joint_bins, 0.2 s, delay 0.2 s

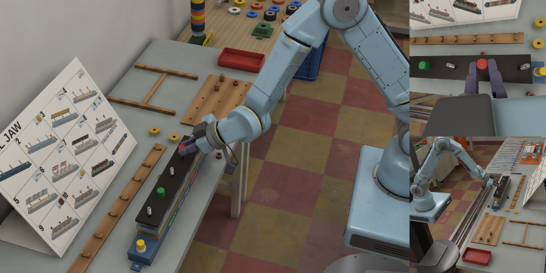R joints -7 33 22 120 47 -39 -22, 607 205 122, 80 15 -59, 18 -98 -1, 16. Torso joints 506. Base. Camera 238 1088 1003, 25 -71 -66, -94 -33 0

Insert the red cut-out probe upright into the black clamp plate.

128 131 128 128 126 124 131 29 128 128 128 128
